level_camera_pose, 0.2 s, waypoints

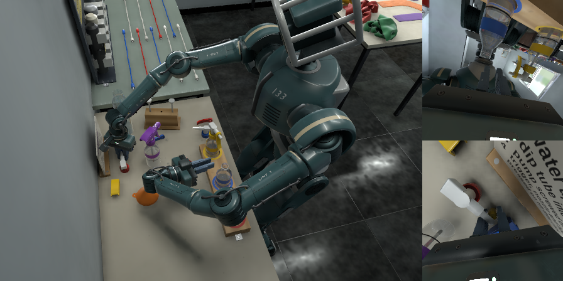R -314 1074 773, -4 100 -8, -97 -2 26, 19. L 34 922 645, 89 10 45, -46 11 88, 14. Base. Camera 1087, 3 78 63, 100 -4 0
R421768443496600492403498526019 L508731411589510545454511588014 B500500500

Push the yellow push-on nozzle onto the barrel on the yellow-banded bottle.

R421768443496600492403498526000
